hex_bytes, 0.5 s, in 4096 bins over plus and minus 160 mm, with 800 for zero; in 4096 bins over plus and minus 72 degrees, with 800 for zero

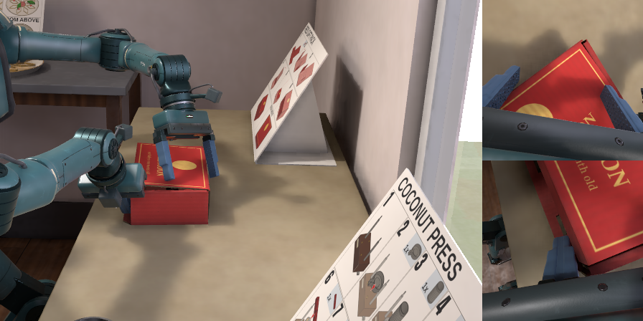R -199 551 1193, 14 78 60, 99 -10 -10, 0. L -78 496 1238, 23 85 -48, -68 -21 -70, 109. Base. Camera 574, 1 35 94, 100 -3 0

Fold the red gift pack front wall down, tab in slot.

7E77C37F37FC80180AFFF7EA80A82485284C84900F800800800
